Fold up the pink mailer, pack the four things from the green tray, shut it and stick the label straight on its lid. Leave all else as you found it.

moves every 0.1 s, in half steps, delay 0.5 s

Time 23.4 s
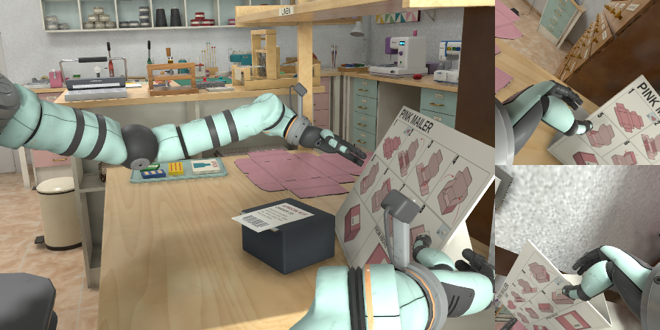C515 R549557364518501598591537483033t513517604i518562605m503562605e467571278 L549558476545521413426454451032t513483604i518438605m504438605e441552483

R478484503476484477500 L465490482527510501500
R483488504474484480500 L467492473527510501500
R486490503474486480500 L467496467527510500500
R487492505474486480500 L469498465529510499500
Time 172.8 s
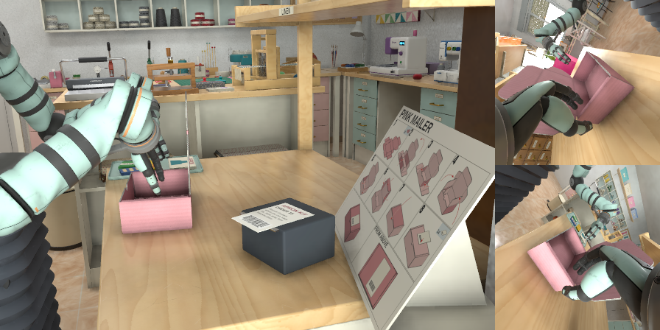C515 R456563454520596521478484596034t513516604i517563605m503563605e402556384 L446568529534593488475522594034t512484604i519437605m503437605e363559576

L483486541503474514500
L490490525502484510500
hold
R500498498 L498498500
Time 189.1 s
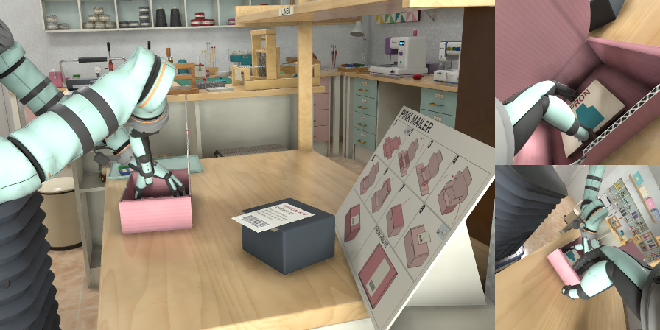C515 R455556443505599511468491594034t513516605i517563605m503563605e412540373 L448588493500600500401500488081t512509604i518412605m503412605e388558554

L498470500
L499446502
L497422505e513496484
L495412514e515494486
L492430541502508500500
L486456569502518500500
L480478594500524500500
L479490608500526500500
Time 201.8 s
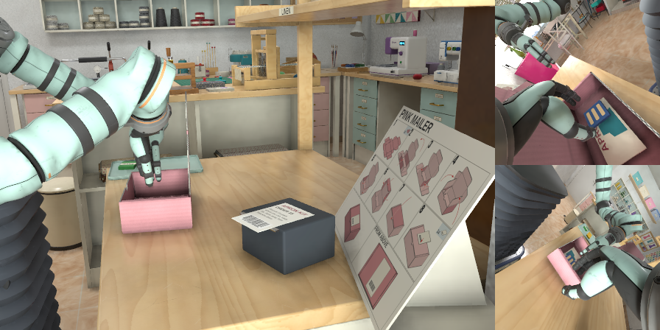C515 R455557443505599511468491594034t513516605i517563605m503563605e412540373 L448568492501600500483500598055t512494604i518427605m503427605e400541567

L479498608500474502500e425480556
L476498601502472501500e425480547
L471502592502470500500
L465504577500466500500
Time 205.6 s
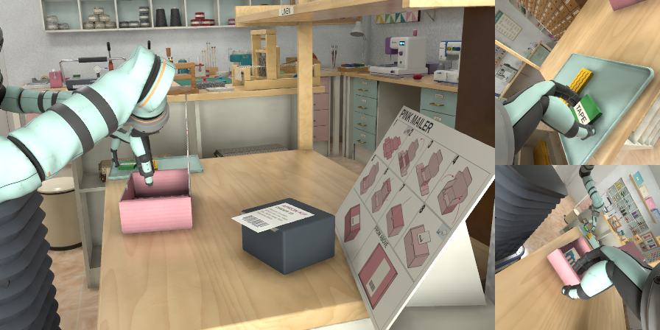C515 R455556444505599511468491594034t513516605i517563605m503563605e412540373 L409588587500600500400500498051t513492605i518429605m503429605e313536594

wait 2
Lt500497500i500503500m500502500
Lt500495500i500505500m500505500
Lt500495500i500505500
L498498500t500495500i500505500m500505500
Lt500496500i500505500m500505500
Lt500501500i500499500m500502500
Lt500494500i500503500
Lt501487498i500507499m500502499
L500494498t501482497i500511498m500504499
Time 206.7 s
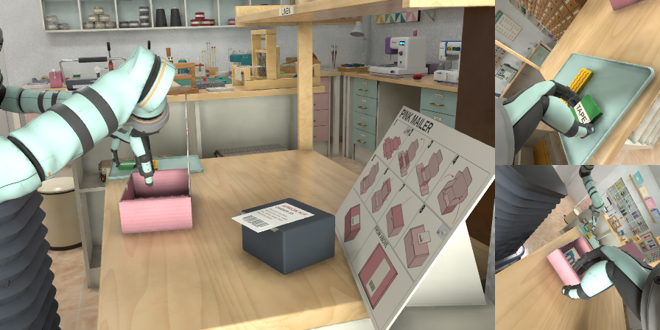C515 R455556444505599511468491594034t513516605i517563605m503563605e412540373 L409588587500600500400500498043t513489605i518433605m504433605e313536594

L500476498t501484497m500505499
L500452498t501484497i499512498m500507499e501482512
L504434491
L511428479
L528444454500498500500
L542466430500496500500
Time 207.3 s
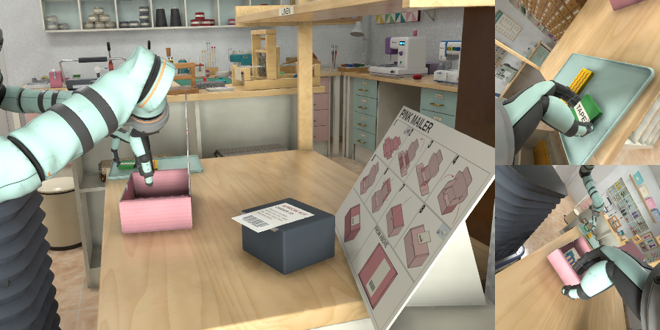C515 R455556444505599511468491594034t513516605i517563605m503563605e412540373 L409587587500600500400500498040t513487604i518434605m504433605e313535594

L552478417e584536506
L554482410500498500500e596546497
L555482408500496498500e604546489
L556482410e610546477
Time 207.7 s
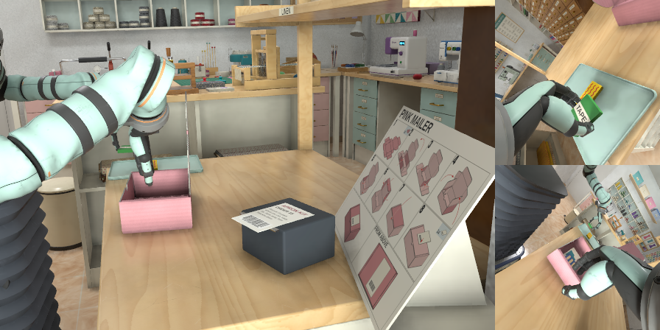C515 R455556444505599511468491594034t513516605i517563605m503563605e412540373 L412574584500600500400500498040t513487604i517435605m503434605e315530598

L554484408498498500500e611544466
L552484409498496500500e610540454
L549486407
L542488405500498498500
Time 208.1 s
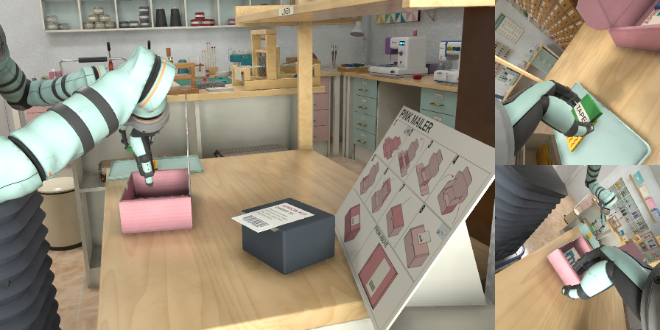C515 R455556444505599511468492594034t513516605i517563605m503563605e412540373 L424570565500600501400500495040t513487604i517435605m503434605e333536600

L531492400500498498500
L522496396500498500500
L518500397500498500500
L516502399498498499500
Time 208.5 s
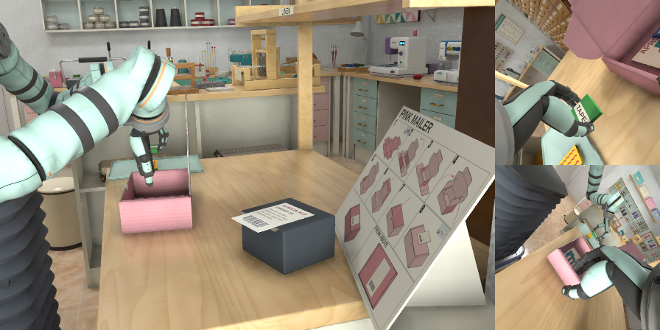C515 R455556444505599511468492594034t513516605i517563605m503563605e412540373 L436567545500600500400500492040t513487604i517435605m503434605e357546592

L514510406498498499500
L513516420500498500500
L507508453
L499500486
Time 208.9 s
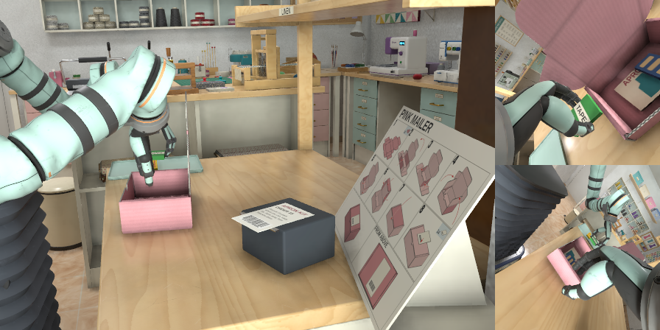C515 R455556443505599511468491594034t513516605i517563605m503563605e412540373 L443566523500600501400500490040t513487604i517435605m503434605e377553577

L496498501498500499500t500483497i500511498
hold
hold
hold
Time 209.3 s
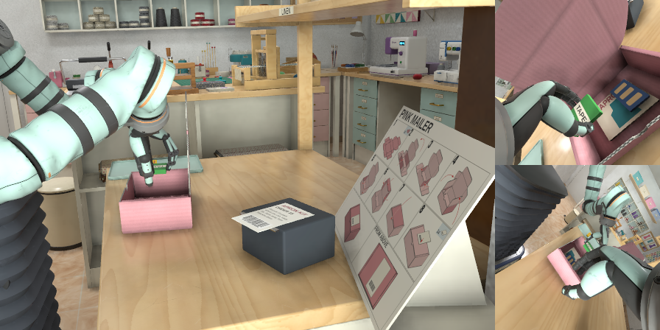C515 R455557443505599511468491594034t513516605i517563605m503563605e412540373 L447569503499600501401499488040t513487604i517435605m503434605e387557559

hold
L499530502
L500562502
L499562502e489498521
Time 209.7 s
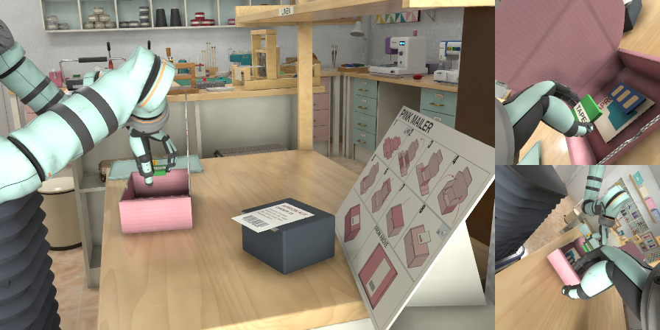C515 R455556443505599511468491594034t513516605i517563605m503563605e412540373 L447570503500600500401500488040t512487604i517435605m503434605e387557557

L497548503e494498518
L499532502e494500510
L499520502e497500505
L498508500
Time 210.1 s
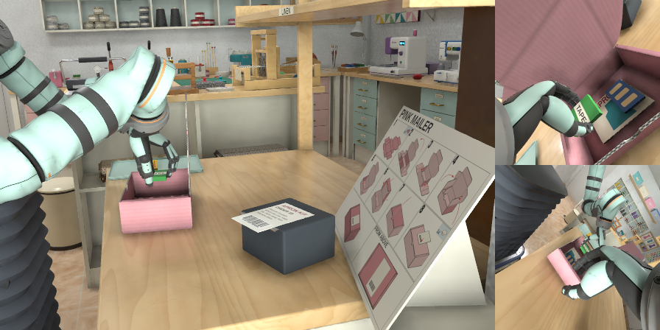C515 R455557443505599511468491594034t513516605i517563605m503563605e412540373 L447575502500600500401500488040t512487604i518435605m503434605e387557559

hold
hold
Lt501487498i500508499m500505499
Lt500496500i500503500m500502500
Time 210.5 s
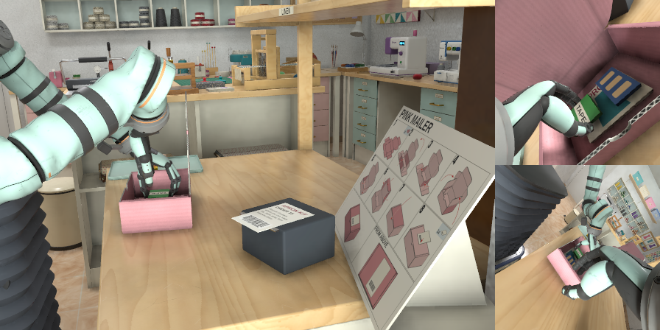C515 R455556443505599511468491594034t513516605i517563605m503563605e412540373 L447585503500600500401500488040t512487604i518435605m503434605e384557562

Lt500501500i500499500m500499500
Lt500501500i500499500
Lt500501500i500498500m500498500
Lt500502500i500498500m500497500
Lt500506500i500494500m500494500
Li500494500
Li500496500
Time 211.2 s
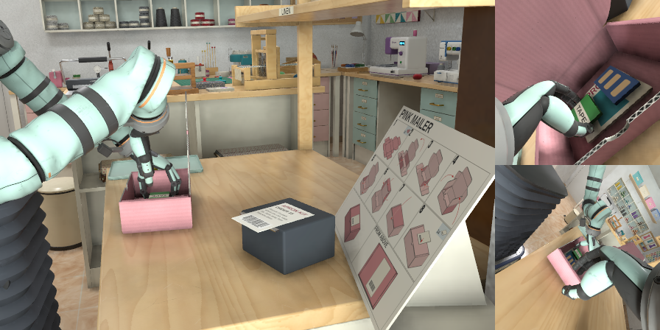C515 R455556443505599511468491594034t513516605i517563605m503563605e412540373 L447586503500600500401500488043t512489605i518434605m503433605e384557562

Lt501501500
hold
hold
L498492500
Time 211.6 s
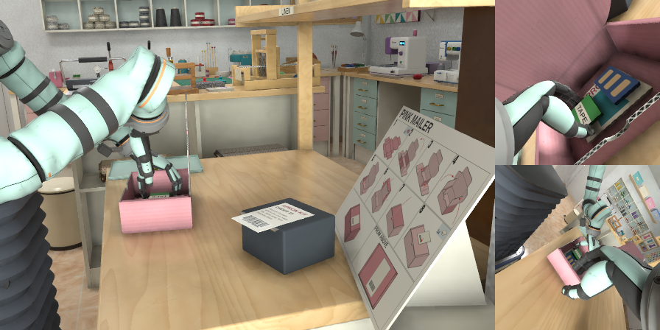C515 R455556443505599511468491594034t513516605i517563605m503563605e412540373 L447586503500600500401500488051t512492605i518430605m503429605e384557562

L498472500
L497450503
L495430505
L495422514e516492490
L491438539e502490516
L486462567500498500500e482492542
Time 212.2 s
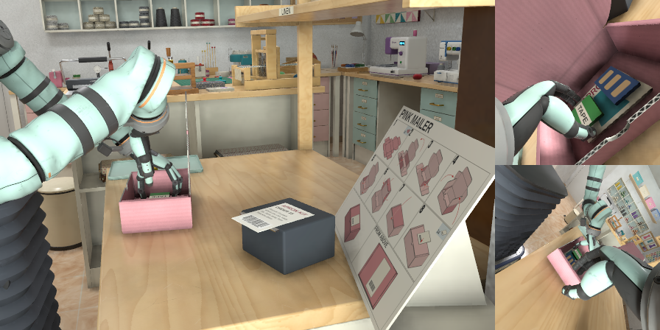C515 R455556443505599511468491594034t513516605i517563605m503563605e412540373 L447584503500600500401500488055t513495605i518427605m503427605e384557562

L481480589500496500500e464490564
L479490600
L478496602502498501500
L478496600502496501500
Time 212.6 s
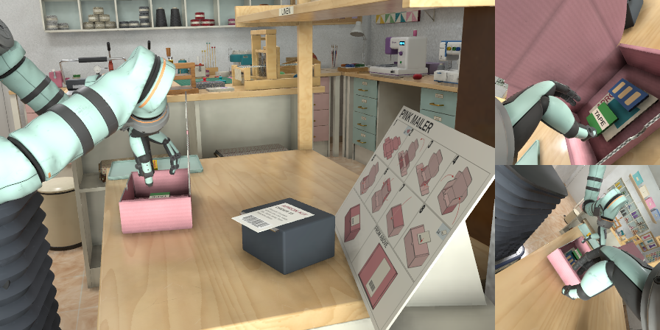C515 R455556443505599511468491594034t513516605i517563605m503563605e412540373 L447570505500600499401500489055t513494605i518427605m503427605e386557560

L476498601
L473504599500496500500
L471508598500494500500
L469508598
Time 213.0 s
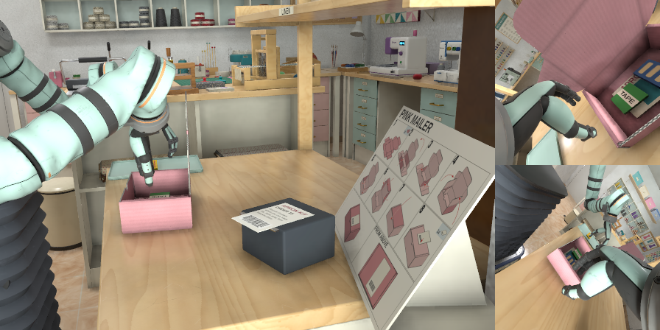C515 R455556443505599511468491594034t513516605i517563605m503563605e412540373 L443566525500600499401500487055t513494605i518427605m503427605e379554573

L469510598502496500500
L468510596502494500500
L470510596500494500500
L471516592500494500500
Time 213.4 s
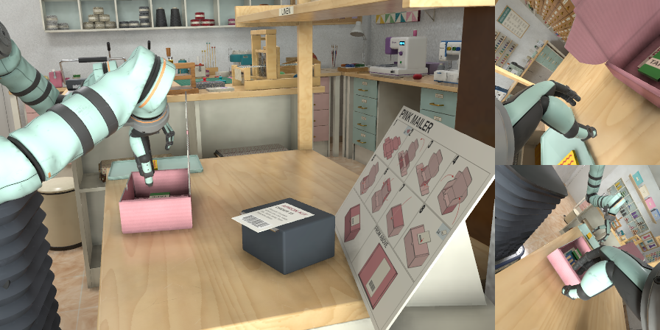C515 R455556443505599511468491594034t513516605i517563605m503563605e412540373 L437567547500600499401500484055t513494605i518427605m503427605e363548589

L475532574
L482544552502498500500
L490530525
hold
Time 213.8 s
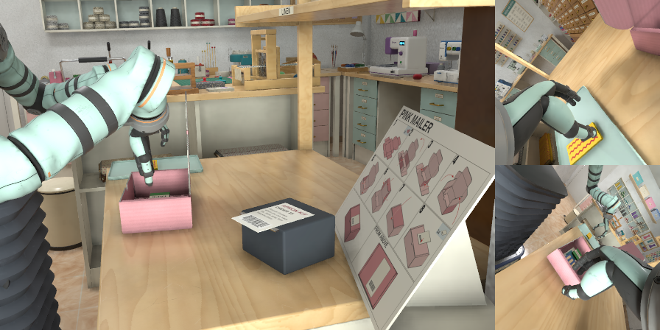C515 R455556444505599511468491594034t513516605i517563605m503563605e412540373 L431570569500600499402500480055t513494605i518427605m503427605e344540598

L500498498
hold
hold
hold
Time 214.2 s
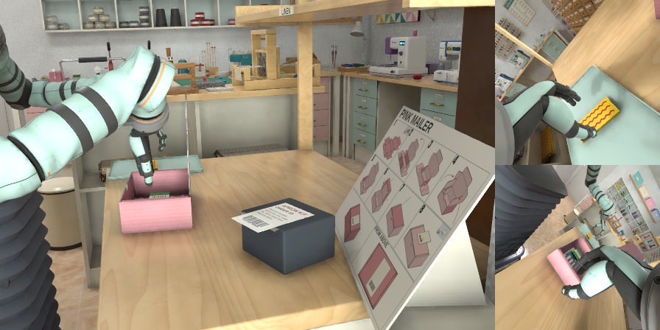C515 R455556444505599511468491594034t513516605i517563605m503563605e412540373 L426577584500600499402500478055t513494605i518427605m503427605e332536600

hold
L500496498
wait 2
L498496499
hold
L498512499t500498500i500501500m500501500
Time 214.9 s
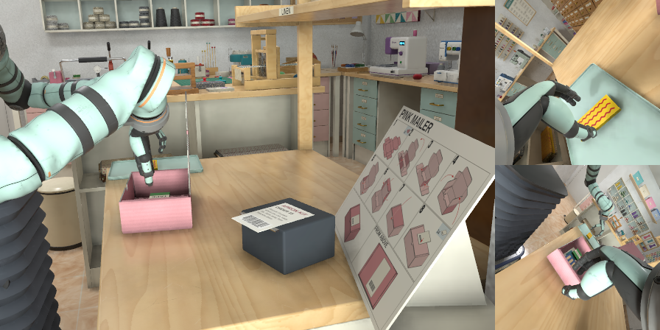C515 R455556444505599511468491594034t513516605i517563605m503563605e412540373 L426578584500600500402500478055t513494605i518427605m503427605e331536599

L500540500500502500500t500493500i500505500m500503500
L500550500t500498500i500502500m500501500
L498538500t500501500i500499500
L498520499i500498500
Le500510492
hold
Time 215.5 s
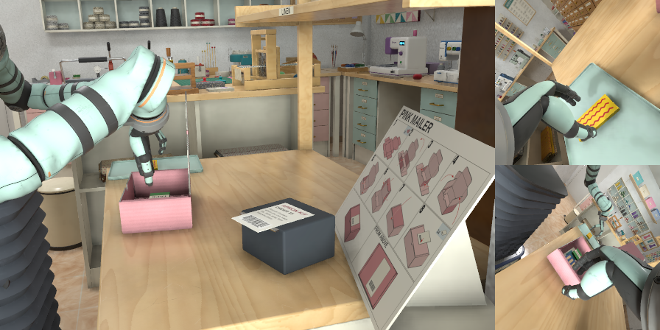C515 R455556444505599511468491594034t513516605i517563605m503563605e412540373 L426580584500600500402500478054t513494605i518428605m503427605e331537599

hold
hold
Lt500495500i500505500m500506500
Lt500489500i500511500m500511500
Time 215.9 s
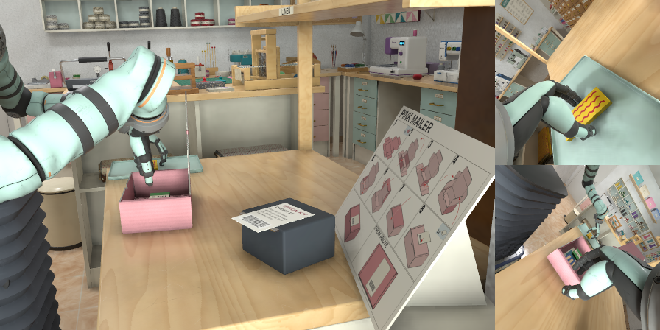C515 R455556444505599511468491594034t513516605i517563605m503563605e412540373 L426588584500600500402500479052t513493605i518428605m503428605e331541596

Lt500489500i500511500m500511500
Lt500497500i500502500m500501500
Lt500492499i500504499m500501499
Lt501486497i500507498m500503498
Lt501484496i500510498m500506498
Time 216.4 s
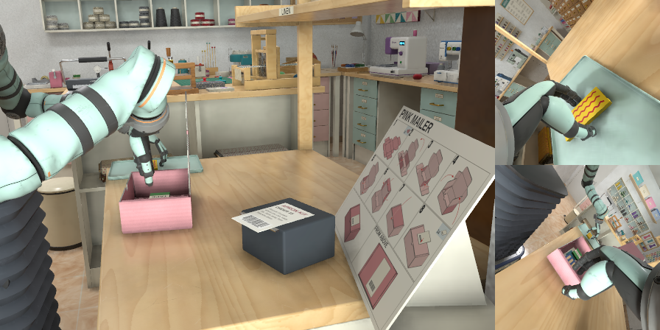C515 R455556444505599511468491594034t513516605i517563605m503563605e412540373 L426588584500600500402500479051t513493605i518429605m503429605e331542595

Lt501484496i499511498m500507498
L498486500t501484497
L498464500
L499444496500502500500i500511498m501507499
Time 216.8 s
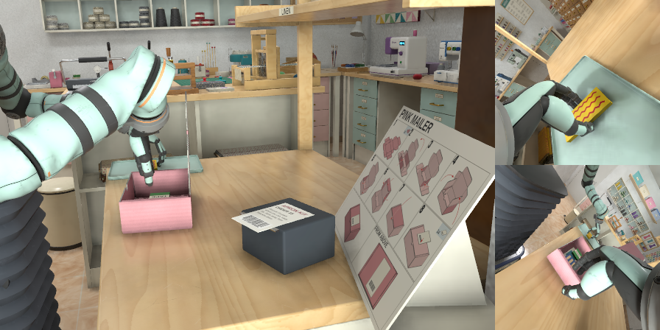C515 R455556444505599511468491594034t513516605i517563605m503563605e412540373 L426588584500600500402500479038t513486605i518436605m503435605e331542595

L500430492
L503436481500510500500
L508458465500524500500
L512476456500534500500
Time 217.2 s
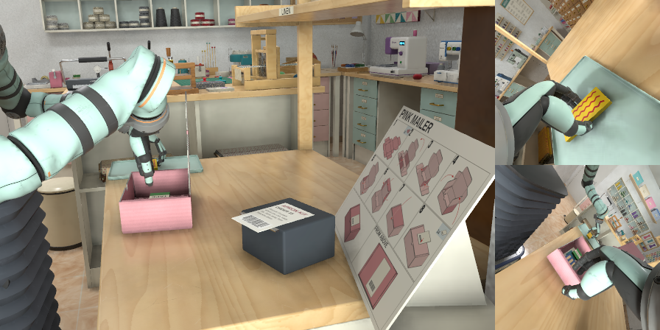C515 R455556444505599511468491594034t513516605i517563605m503563605e412540373 L426587584500600500402500479035t513484604i517437605m503436605e331541596

L515484451500536500500
L514488449498536500500
L514490447498536500500e535504500
L514488447500536500500e538510497
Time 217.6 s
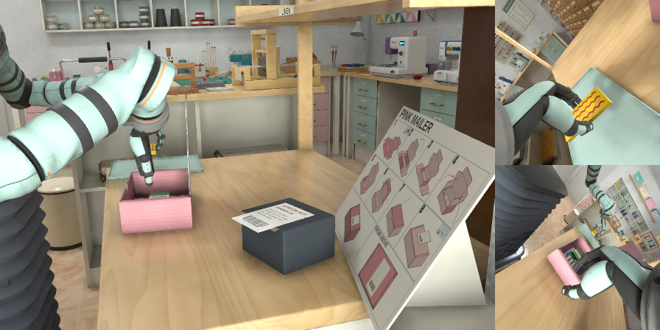C515 R455556444505599511468491594034t513516605i517563605m503563605e412540373 L427574582500600500402500483035t513485604i518437605m504437605e333535600

L514488447500536500500e539506499
L514490447498536500500
L514490447498536500500
L514488447498536499500
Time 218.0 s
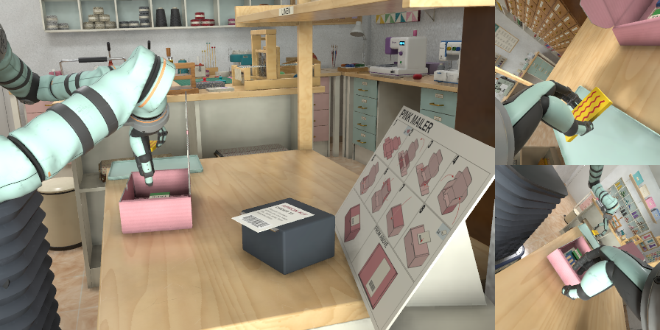C515 R455556444505599511468491594034t513516605i517563605m503563605e412540373 L430571572500600500400500509035t513485604i518437605m504437605e339532602

L514488449500536498500
L514490449500536500500
L514490447498536500500
L513490443498536500500e553512481
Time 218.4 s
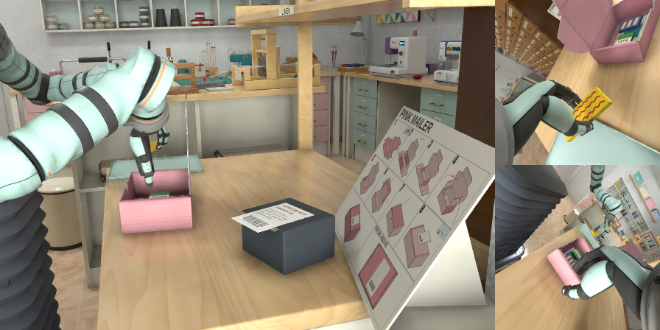C515 R455556444505599511468491594034t513516605i517563605m503563605e412540373 L434569560500600500407499536035t513485604i518437605m504437605e347533602

L513490435500536500500e559516473
L514494424500536500500e566516465
L515496410500536500500e572518457
L515498402500536500500
